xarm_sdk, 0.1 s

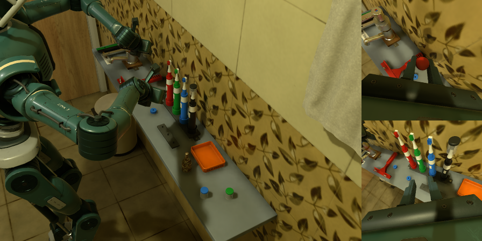R 460 -191 227, 62 46 -64, 59 -81 -1, 29. L 554 122 208, 55 45 -70, 63 -78 -1, 26. Camera 48 -1097 1003, 36 65 -67, 88 -48 0
right.set_servo_cartesian([459.6, -190.7, 226.8, -178.7, -50.4, 34.8])
right.set_gripper_position(221)
left.set_servo_cartesian([554.1, 122.5, 208.4, -179.5, -45.8, 38.6])
left.set_gripper_position(198)

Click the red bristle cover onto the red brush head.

right.set_servo_cartesian([459.4, -190.7, 226.7, -178.6, -50.4, 34.8])
left.set_servo_cartesian([571.7, 80.4, 238.1, -179.7, -45.9, 32.3])
left.set_gripper_position(12)
